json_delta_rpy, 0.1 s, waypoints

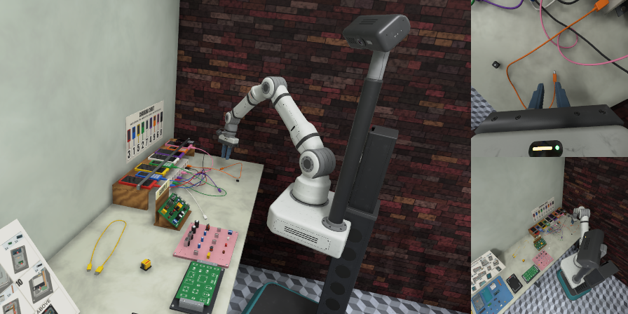R 617 -257 886, 2 12 -99, 98 -19 -1, 22. Base. Camera -156 1207 1549, 40 -84 -37, -87 -47 12

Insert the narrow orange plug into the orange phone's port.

{"arm": {"position": {"x": 9.9, "y": -1.5, "z": -18.0}, "rotation": {"roll": 0.1, "pitch": -0.5, "yaw": -3.4}}, "base": {"forward": 0.5, "left": 0.0, "turn_left": 0.0}}
